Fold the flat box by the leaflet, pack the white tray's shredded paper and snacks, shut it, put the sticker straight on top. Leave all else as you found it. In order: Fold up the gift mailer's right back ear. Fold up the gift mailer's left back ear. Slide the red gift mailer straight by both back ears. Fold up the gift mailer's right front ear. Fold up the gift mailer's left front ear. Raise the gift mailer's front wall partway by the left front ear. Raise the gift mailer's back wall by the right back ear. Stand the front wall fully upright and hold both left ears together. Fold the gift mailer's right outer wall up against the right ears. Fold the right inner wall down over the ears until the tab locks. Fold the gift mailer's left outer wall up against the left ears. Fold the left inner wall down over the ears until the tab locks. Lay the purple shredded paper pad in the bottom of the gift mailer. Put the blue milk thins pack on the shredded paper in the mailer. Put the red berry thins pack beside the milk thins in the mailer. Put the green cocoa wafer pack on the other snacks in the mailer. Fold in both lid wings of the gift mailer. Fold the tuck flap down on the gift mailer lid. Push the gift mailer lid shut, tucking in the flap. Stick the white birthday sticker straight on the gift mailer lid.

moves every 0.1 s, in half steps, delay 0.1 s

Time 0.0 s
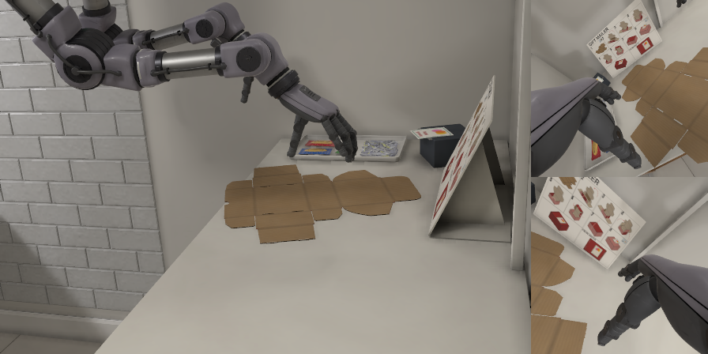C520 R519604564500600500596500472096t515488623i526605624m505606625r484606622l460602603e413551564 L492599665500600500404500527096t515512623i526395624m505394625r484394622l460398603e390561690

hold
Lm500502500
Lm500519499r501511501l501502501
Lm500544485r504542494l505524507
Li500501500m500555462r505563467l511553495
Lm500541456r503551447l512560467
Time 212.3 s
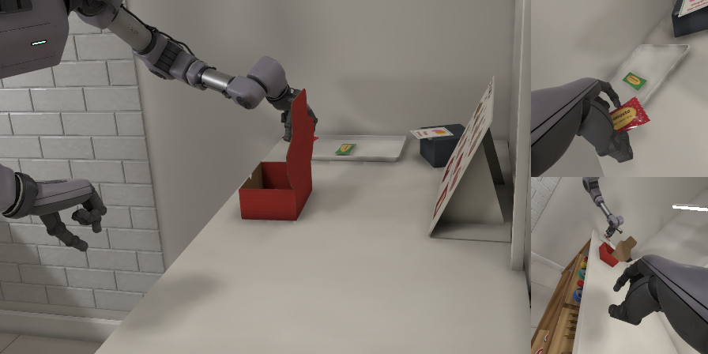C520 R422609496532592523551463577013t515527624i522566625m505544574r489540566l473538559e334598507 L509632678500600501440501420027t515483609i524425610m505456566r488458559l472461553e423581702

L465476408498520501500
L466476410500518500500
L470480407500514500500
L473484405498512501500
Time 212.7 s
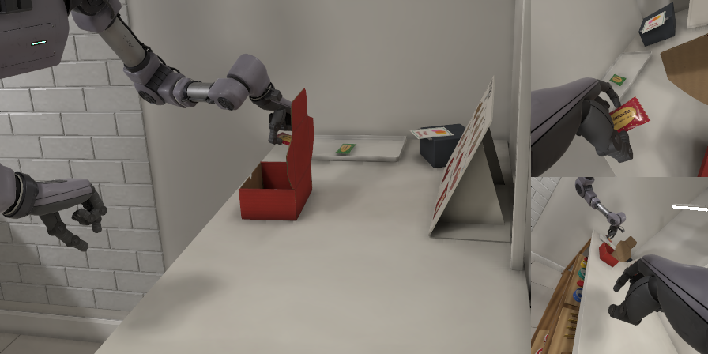C520 R422609496532592523551463577013t515527624i522566625m505544574r489540566l473538559e334598507 L502627661500600501430501429027t515483609i524425610m505456566r488458559l472461553e419593691

L478486402498508501500
L482490401500506500500
L486496399
L488500400
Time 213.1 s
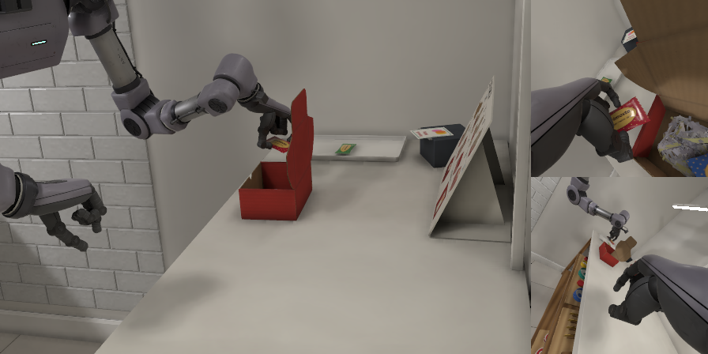C520 R422609496532592523551463577013t515527624i522566625m505544574r489540566l473538559e334598507 L496624638500600500425500434027t515483609i524425610m505456566r488458559l472461553e412608654

L494516415
L498536436
L503564465
L506582484
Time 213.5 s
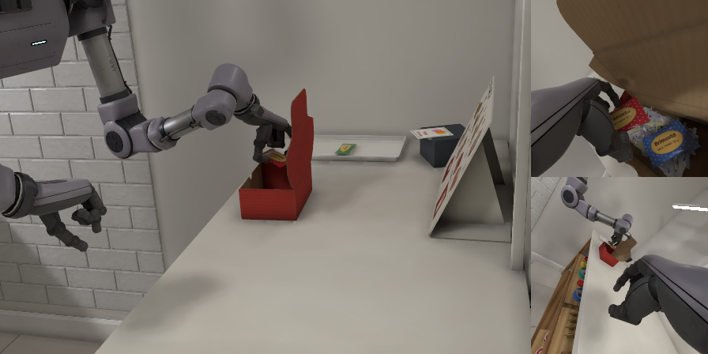C520 R422609495532592523551463577013t515527624i522566625m505544574r489540566l473538559e334598507 L495627622500600500425500434027t515483609i524425610m505456566r488458559l472461553e408609638

L504568499
L501544502
L501530502
L500526500
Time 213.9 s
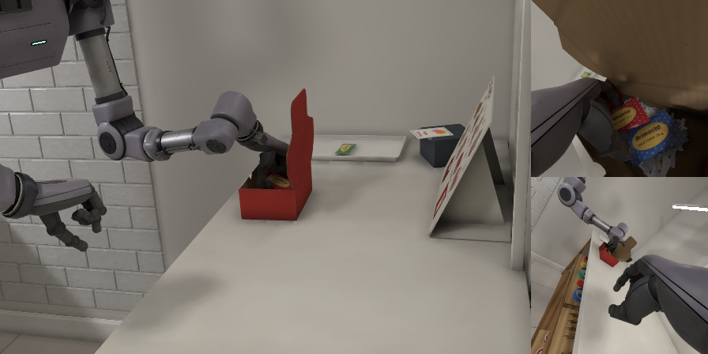C520 R422609496532592523551463577013t515527624i522566625m505544574r489540566l473538559e334597507 L496641620500600500425500434027t515483609i524425610m505456566r488458559l472461553e405610638

L499516503
hold
L500502500
hold
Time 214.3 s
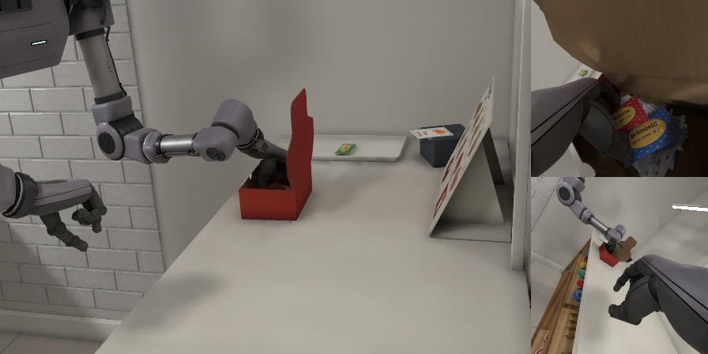C520 R422609496532592523551463577013t515527624i522566625m505544574r489540566l473538559e334597507 L496644620500600500425500434027t516483609i524425610m505456566r488458559l472461553e404610639

hold
Lt500497499i500502499
Lt500499500i500501500
Lt500501500i500499500
